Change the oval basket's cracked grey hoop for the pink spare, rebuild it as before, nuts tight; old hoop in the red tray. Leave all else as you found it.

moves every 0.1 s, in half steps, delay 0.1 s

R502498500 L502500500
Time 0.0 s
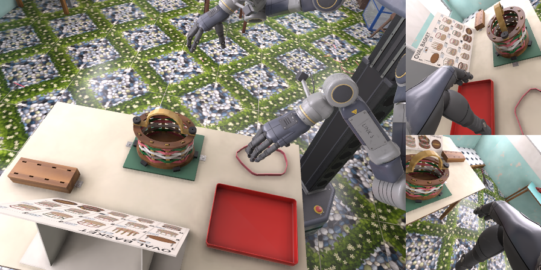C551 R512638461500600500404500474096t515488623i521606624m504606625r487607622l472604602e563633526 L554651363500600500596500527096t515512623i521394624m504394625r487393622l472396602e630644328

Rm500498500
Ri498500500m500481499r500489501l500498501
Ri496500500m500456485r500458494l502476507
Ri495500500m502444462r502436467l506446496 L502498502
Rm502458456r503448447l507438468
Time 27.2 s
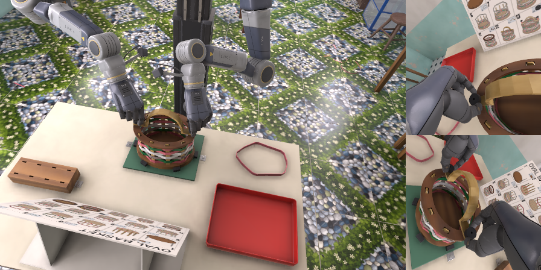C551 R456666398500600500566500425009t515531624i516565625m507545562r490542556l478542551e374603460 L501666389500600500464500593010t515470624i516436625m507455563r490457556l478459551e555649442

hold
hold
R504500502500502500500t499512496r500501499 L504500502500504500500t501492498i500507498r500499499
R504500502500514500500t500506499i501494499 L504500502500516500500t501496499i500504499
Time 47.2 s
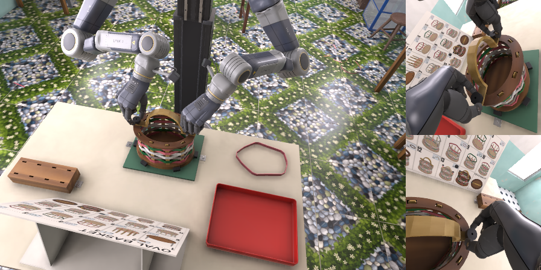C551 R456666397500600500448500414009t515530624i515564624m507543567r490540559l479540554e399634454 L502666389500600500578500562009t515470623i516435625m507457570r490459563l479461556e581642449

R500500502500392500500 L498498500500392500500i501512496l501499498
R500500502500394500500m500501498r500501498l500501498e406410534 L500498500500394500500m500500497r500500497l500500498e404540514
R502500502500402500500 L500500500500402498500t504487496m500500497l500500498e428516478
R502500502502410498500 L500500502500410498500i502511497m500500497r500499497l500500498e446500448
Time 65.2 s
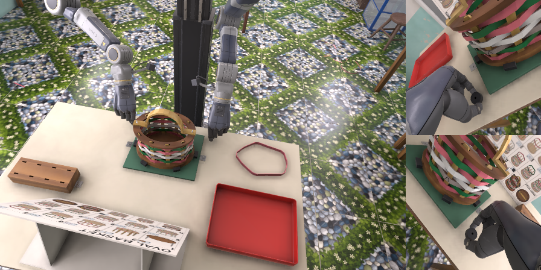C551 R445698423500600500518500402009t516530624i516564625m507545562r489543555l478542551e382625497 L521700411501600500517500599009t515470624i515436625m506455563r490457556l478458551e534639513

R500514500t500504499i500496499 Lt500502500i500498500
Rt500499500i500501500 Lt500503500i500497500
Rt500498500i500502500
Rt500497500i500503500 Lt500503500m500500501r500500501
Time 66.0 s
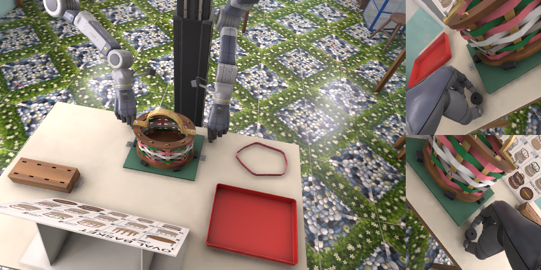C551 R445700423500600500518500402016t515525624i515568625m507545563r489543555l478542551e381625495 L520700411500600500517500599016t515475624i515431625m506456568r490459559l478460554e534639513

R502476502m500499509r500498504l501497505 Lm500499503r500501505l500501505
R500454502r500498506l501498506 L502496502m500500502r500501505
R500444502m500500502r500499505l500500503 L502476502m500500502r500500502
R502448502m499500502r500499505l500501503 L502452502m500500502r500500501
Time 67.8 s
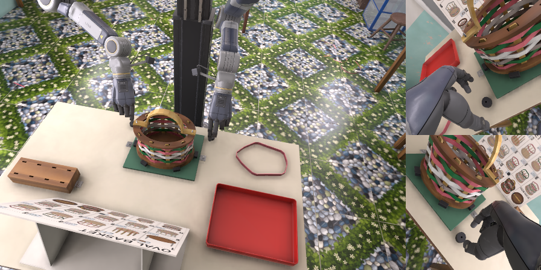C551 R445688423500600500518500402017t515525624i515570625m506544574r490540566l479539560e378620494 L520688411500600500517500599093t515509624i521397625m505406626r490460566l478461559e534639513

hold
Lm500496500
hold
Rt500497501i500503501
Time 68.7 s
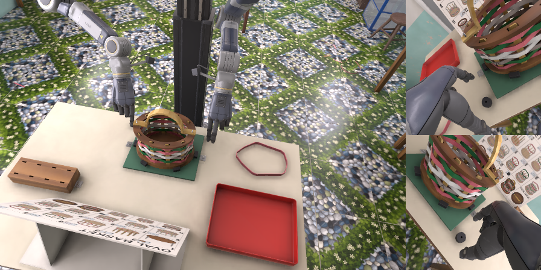C551 R445688423500600500518500402059t515498626i515599626m506544574r490540566l479539560e378620494 L520688411500600500517500599096t515512623i523397625m506394626r490460566l478461559e534639513

Rt500494498
hold
R502498502t500504501i500498500 Lt500495501i500501500m500502500
R502482500t500514501i500490501 L502472500t500486501i500509500m500510500e492500498
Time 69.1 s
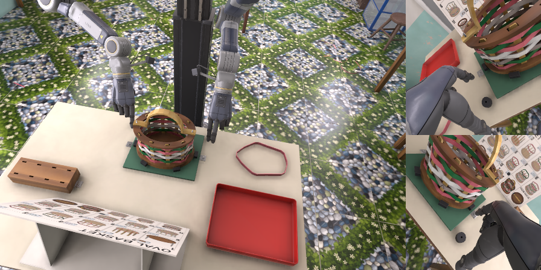C551 R445688423500600500518500402071t515488623i515605624m506544574r490540566l479539560e378620494 L520688411500600500517500599096t515512623i523397625m506394626r490460566l478461559e534639513

R500462500t500516499i500488501 L502432500t500484501i500510500m500512500
R498452498t500513496i500485494 L500410500t500487500m500511500
R496450496t500510490i500486488 L500408500t500488500i500508499m500512500
R494450494t501512484i501486483 L490406496t500486500i500510500m500512500
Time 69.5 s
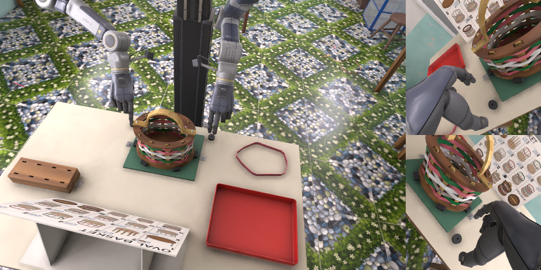C551 R445680423500600500518500402046t515505621i515588622m506544574r490540566l479539560e375616493 L520673411500600500517500599072t515495624i523408626m506407625r490460566l478461559e534641510

R490450490t501511486i501489488 L476400490t500486500i500511500m500512500
R484450484500498500500t499503497i499499499 L464414486t500488500i500512500m500512500
R478450478t499499499i500501499 L456436482502500502500i500511500m500512500
R474450476500498500500t500502500i500500499 L452450480t500499500i500505500m500505500
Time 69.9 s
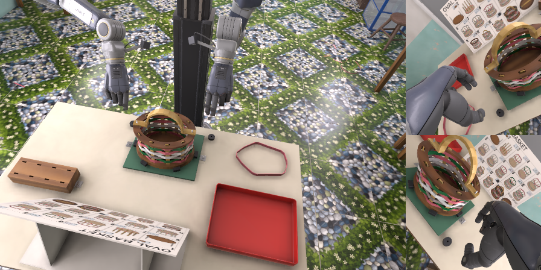C551 R441669420500600500518500402030t516516609i516578610m506544574r490540566l479539560e371609490 L514654408500600499517500599042t515479624i523422626m506422626r490460566l478461559e542652486

R468452470500492500500t500502500i501495496m500500499r500500499l500500499 L444460478t500498500i500505500m500505500
R458452462500486500500t500505501i501493497m500500497r500500497l500500498 L432470474m500502499e538494322
R450454454500484500500t500502498i500498500m500500501r501500500l500501500 L420474468500500500500t500500499m500502500e506476334
R444456448500486500500t500501497m500500501r500500501l500500501 L406476462t500497499i500502499m500502499e474462354
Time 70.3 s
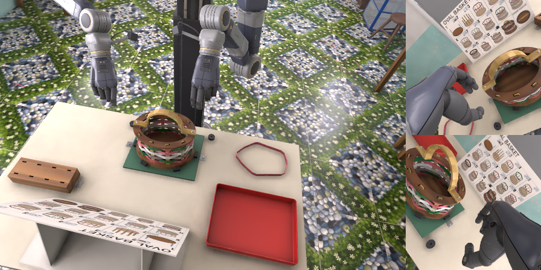C551 R433659412500600500526500403025t516518610i517572606m506544572r490540565l479539558e366591486 L500646402500600500517500599034t515477624i523429626m506428625r490460566l478461559e549652449

R442458446500488498500m500500502 L404476462t500499500i500501500m500501500
R448464452500490498500t501501499 L414478468t500496500i500502500m500502500
R462472466500494500500e504440484 L436482476t501492499i500505499m500503499r500500497l501499498
R484484484e502470490 L468490488t500501500i500499500m500500501r499500500l501500500
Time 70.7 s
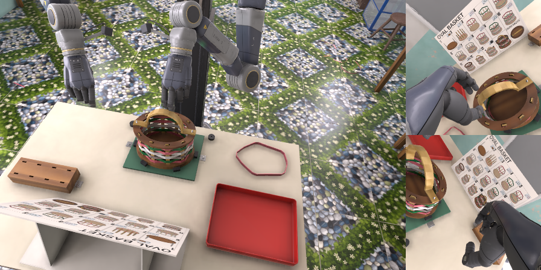C551 R421651401500600500534500406025t516519606i516574608m506544574r490540566l479539560e365572482 L481642395501600500517499599029t515475624i523431625m506430625r490460566l478461559e539644429

R500494498498498500500e500490498 Lm500499500r500500501
Re500502500 Lr500500502
R504500504500500500500
hold
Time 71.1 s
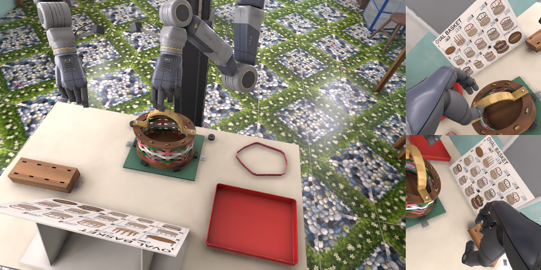C551 R420650400500600500535500406024t517520606i516574608m506544574r490540566l479539560e366571482 L478641394500600500517500599031t515476624i523429625m506430625r490460566l479461559e539643428

hold
hold
L504500502
L506500502
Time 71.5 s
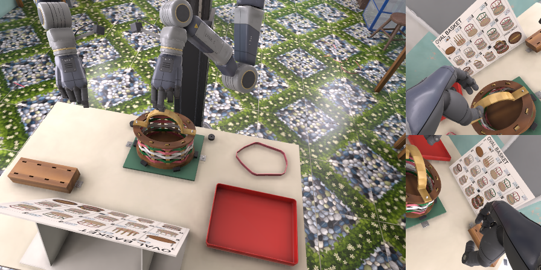C551 R420650400500600500535500406024t517520606i516574608m506544574r490540566l479539560e366571482 L478641393500600500517500599032t515476624i523429625m506430625r490460566l479461559e539643428

hold
hold
L502500500
hold
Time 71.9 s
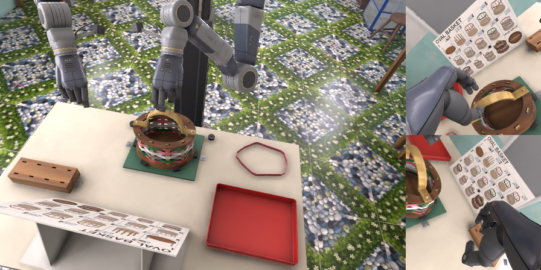C551 R420650400500600500535500406024t517520606i516574608m506544574r490540566l479539560e366571482 L478641393500600500517500599032t515476624i523429625m506430625r490460566l479461559e539643429

L502514502
L500532502
L500534502
L502528502
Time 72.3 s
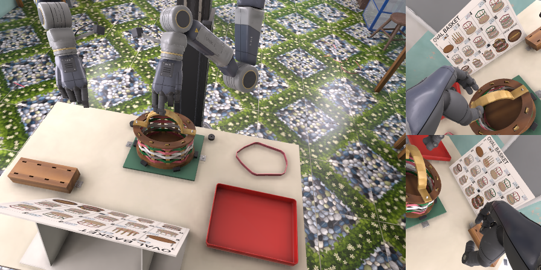C551 R420650400500600500535500406024t517520606i516574608m506544574r490540566l479539560e366571482 L478647393500600500517500599032t515476624i523429625m506430625r490460566l479461559e541646432

L502522502
L502520502
L502514502
hold
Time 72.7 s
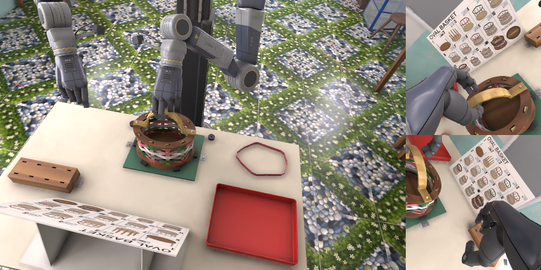C551 R420650400500600500535500406024t517520606i516574608m506544574r490540566l479539560e366571482 L478651393500600500517500599032t515476624i523429625m506430625r490460566l479461559e542648436

hold
Lt500498500i500502500m500502500
Lt500496500i500505500m500504500
hold
Lt500497500i500505500m500504500
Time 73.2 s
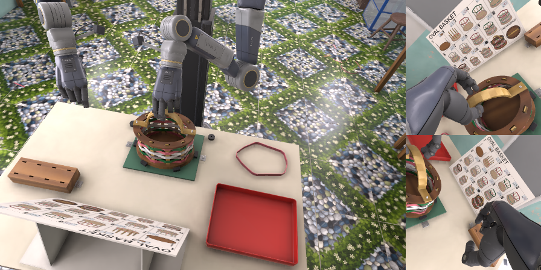C551 R420650400500600500535500406024t517520606i516574608m506544574r490540566l479539560e366571482 L478651393500600500517500599025t515473624i523433625m506433625r490460566l479461559e542648436

Lt500497500i500505500m500504500
L502500502m500504500
Lt500497500m500504500
Lt500497500
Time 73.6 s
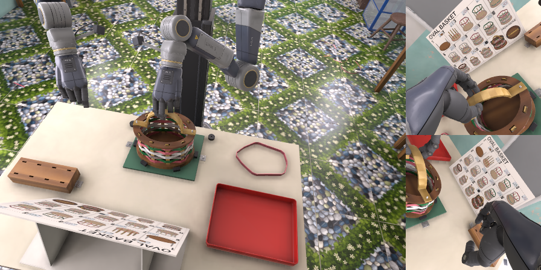C551 R420650400500600500535500406024t517520606i516574608m506544574r490540566l479539560e366571482 L478651393500600500517500599018t515471624i523438626m506438625r490460566l479461559e542648436

Li500502499m500500499r500500499
Lt500493498i500504499m500502499r500500497l500499498
L502498502t501490497i499506498m500504498l500500497
L502484502r500500497l501500497
L502468502500502500500i499507498m500505498r500500497l501500497
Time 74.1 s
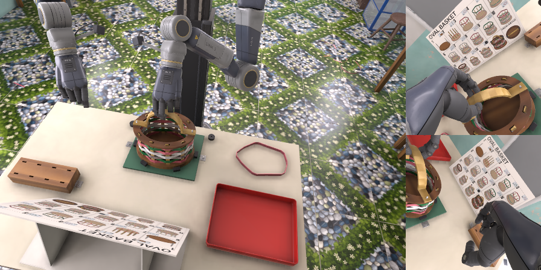C551 R420650400500600500535500406024t517520606i516574608m506544574r490540566l479539560e366571482 L478651393500600500517500599016t515469624i524438625m506438625r490460564l479461558e542648436

L502462502t501491498r500500497
L504466500r500500497l500500498
L502474494i499506499r500500497l500500498
L500480490
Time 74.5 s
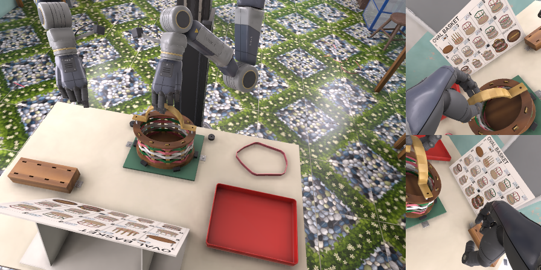C551 R420650400500600500535500406024t517520606i516574608m506544574r490540566l479539560e366571482 L478644393500600500518500598016t515470624i524439625m506438624r491460560l479461554e539644430

L500488482t501490497r500499498l500499498
L498494474e500486480
L494498450e502482472
L490498424r499499499l500499499
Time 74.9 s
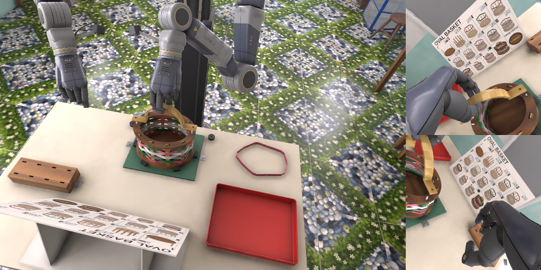C551 R420650400500600500535500406024t517520606i516574608m506544574r490540566l479539560e366571482 L477642389500600500518500598016t515469624i523439626m506438624r491459558l479460552e539642427

L486498404
L482500396
L482508394m499504499r500499499l500499499
L484520398
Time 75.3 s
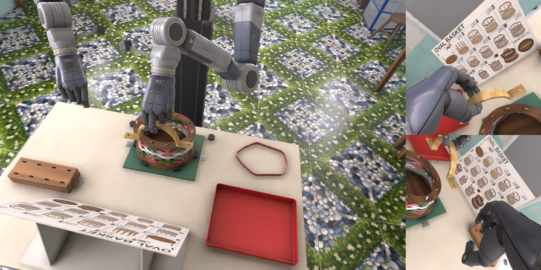C551 R420650400500600500535500406024t517520606i516574608m506544574r490540566l479539560e366571482 L473642367501600501518499598016t515469624i523439626m506438624r490459557l478459552e536634417

L488550418
L494584446
L498604474e512522522
L502610494
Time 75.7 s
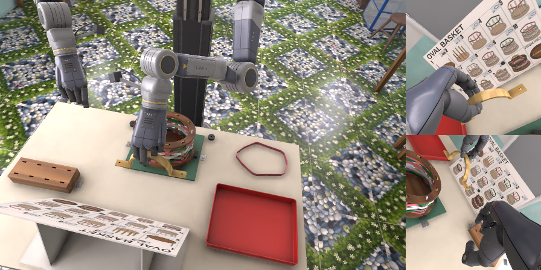C551 R420650400500600500535500406024t517520606i516574608m506544574r490540566l479539560e366571482 L470655351501600501518499598016t515469624i523439626m506438625r490458556l478458551e536635417

L502602502
L502588506
L502554504
L502520502
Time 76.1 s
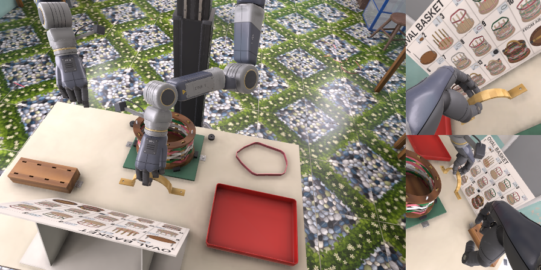C551 R420650400500600500535500406024t517520606i516574608m506544574r490540566l479539560e366571482 L471676350500600501518499598016t515469624i523439626m506438625r490458556l478458551e538639423

L502502502
hold
hold
hold
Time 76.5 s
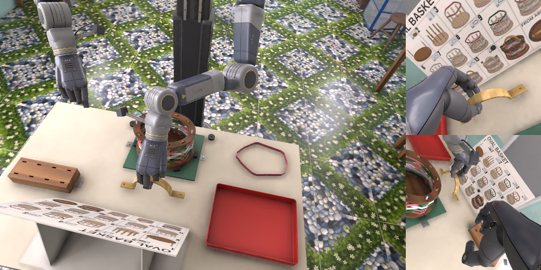C551 R420650400500600500535500406024t517520606i516574608m506544574r490540566l479539560e366571482 L470677350500600500518500598016t515469624i523439626m506438625r490458556l478458551e538640423

hold
L502496502
hold
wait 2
L502516502498498504500
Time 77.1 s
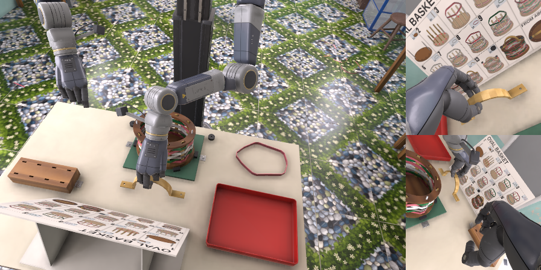C551 R420650400500600500535500406024t517520606i516574608m506544574r490540566l479539560e366571482 L470677350500600500518500598016t515469624i523439626m506438625r490458556l478458551e538640423

L502532502496496508500
L504532502
L504522500t501493498i499505498m500503499r500499500
L502512500498500500500t500497500i500502500m500501500
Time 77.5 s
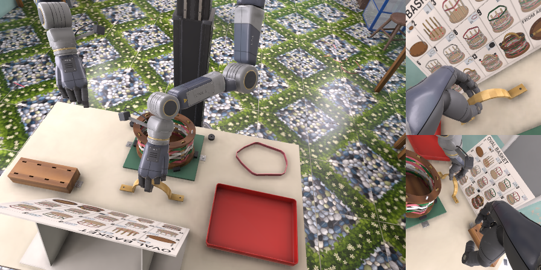C551 R420650400500600500535500406024t517520606i516574608m506544574r490540566l479539560e366571482 L471683350497600499516502599016t515470624i523439626m506438625r490458556l478458551e539642426

Lt500501500i500499500m500499500r500501500
Lt500502500i500498500m500498500r500501500
Lt500502500i500497500m500497500
Li500498500
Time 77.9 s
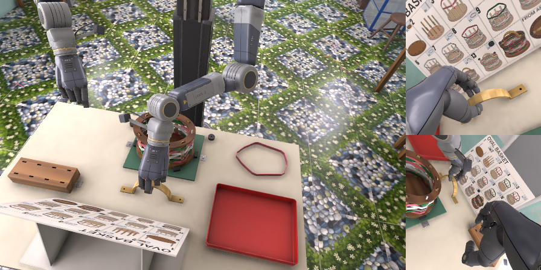C551 R420650400500600500535500406024t517520606i516574608m506544574r490540566l479539560e366571482 L470684350497600498516503599021t515472624i523436626m506436625r490458556l478458551e539642426

Li500496500r500500501l500501501
Li500498500r500502503
L502494502t500503500i500496500m500496500r500501506l501502505
L502478502t500504500i500496500m500495500
L502460502r500500503l501502504
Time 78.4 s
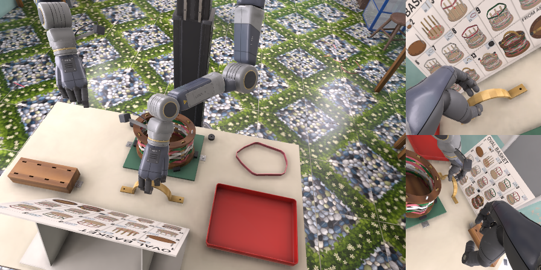C551 R420650400500600500535500406024t517520606i516574608m506544574r490540566l479539560e366571482 L470683350497600498516503599026t515474624i523433626m506433625r490460560l479460554e539642426

L502448502r500500502l501501503
L502448502r500500502
L504466502l500500502
Lr500500502
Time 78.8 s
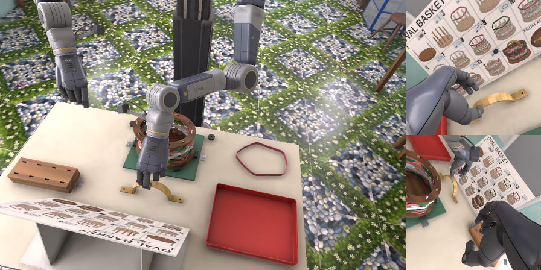C551 R420650400500600500535500406024t517520606i516574608m506544574r490540566l479539560e366571482 L470673350497600498516503599031t515476624i523430626m506430625r490460564l479461557e538640424

L502498500r500500502l500500501
Ll500500501
hold
Lt501504501i500494501m500503498
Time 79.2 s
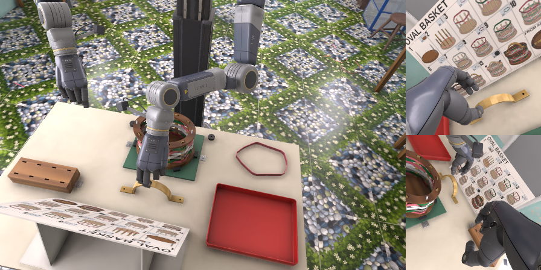C551 R420650400500600500535500406024t517520606i516574608m506544574r490540566l479539560e366571482 L470672350497600498516503599031t515476624i523430626m506430625r490460566l479461559e538640424

Lt500515502i497483502m499517487
Lt500527501i496472500m499524470
Lt500530498i495472497m501522456
Lt500522497i494481496m501511467
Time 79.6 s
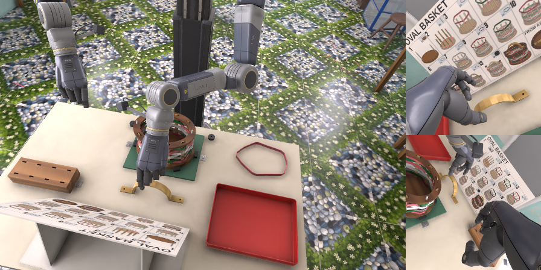C551 R420650400500600500535500406024t517520606i516574608m506544574r490540566l479539560e366571482 L470672350497600498516503599057t515501626i520403627m505455595r490460566l479461559e538640424

Lm501503482
Lm500501494
Lm500499496
hold
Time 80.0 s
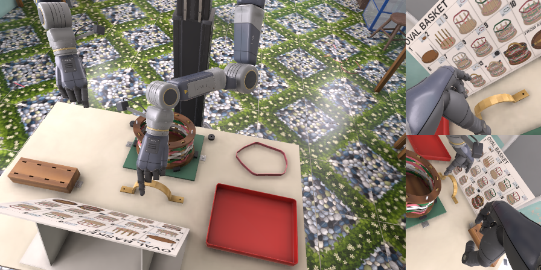C551 R420650400500600500535500406024t517520606i516574608m506544574r490540566l479539560e366571482 L470672350497600498516503599070t515512623i515395624m506458577r490460566l479461559e538640424

hold
R526506502500488500500 L502470502t501494501i500502501e502490486
R550512504500474500500 L502442502t501485501i500511501e500482478
R560516504500468500500 L506442504t500484499i500512501
R560516504500468500500 L510458510t500487494i500512498
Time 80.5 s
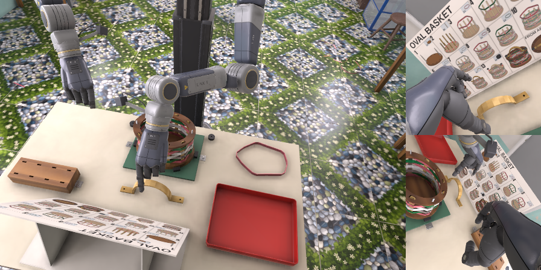C551 R426652400500600500546500411024t517520606i516574608m506544574r490540566l479539560e366572476 L470665350497600498516503599057t516502624i515403625m506456575r490460566l479461559e538638421

R562514504500468500500 L512470518500504500500t500488487i500512489
R562514504500466500500 L516480522500508500500t501489485i501514483
R560516504498466500500e512512448 L518490524500520500500t501490488i501511485
R560516504498468500500 L518496524500530500500t500495494
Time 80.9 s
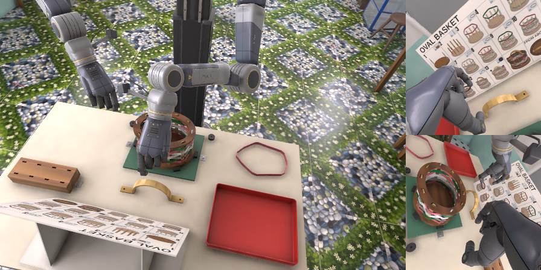C551 R438655400500600500564500424024t517520606i516574608m506544574r490540566l479539560e367575469 L473659353497600498519503598034t516487613i516419615m506456575r490460566l479461559e540639422

R562516504500468500500 L524500530500536498500t500496498i500503498
R560514504500468500500 L530500538500538498500t500498499
R558514504500470500500 L532502544502536498500t500496499i500503499m500500498r500500499
R550512504500474500500 L532502546502536500500t500500499i500501500m500500499r499500500
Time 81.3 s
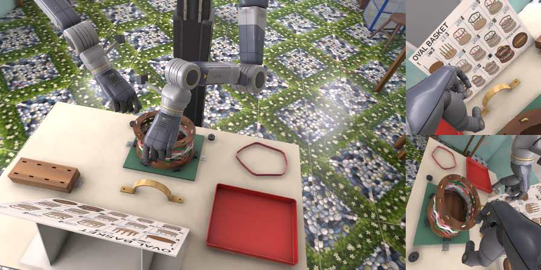C551 R452659401500600500583500444024t517520606i516574608m506544574r490540566l479539560e371580455 L478659361497600499546502589025t516481607i516425607m506456575r490460566l479461559e548644429

R532508504500484500500e514514472 L532500544500538500500t500498499i500503499m500500499r500500499l500499499
Re506500488 L532500544500538498500t500501500i500501500m500500501r500500501l500499500
L532502544500536498500t500498500i500503499m500500499r500500499l500499499
L530502544500536498500t500501501i500499501m500500501r500500501l500500501
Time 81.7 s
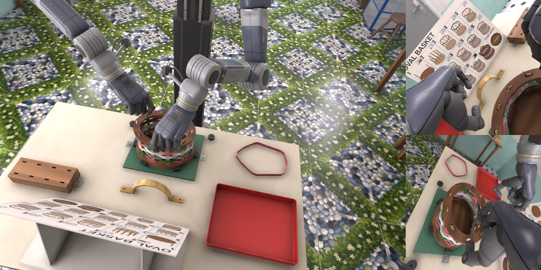C551 R457661401500600500588500453024t517520606i516574608m506544574r490540566l479539560e373581451 L485660370498600499569502573022t516479606i517427607m506456574r490460566l478461559e553647437

L530500544500536498500e520508522
L532502544502538498500
L532502544500538498500
L530500544500536500500
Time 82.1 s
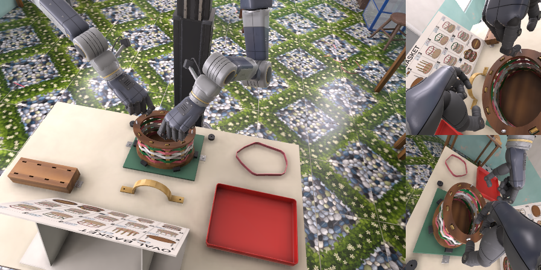C551 R457661401500600500588500452024t517520606i516574608m506544574r490540566l479539560e373582452 L491660378499600500584501554023t516480607i517427608m506456574r490460566l478461559e556649442

L532500544500536500500
L532502544500536498500
L530502544500536498500
L528500540502534498500
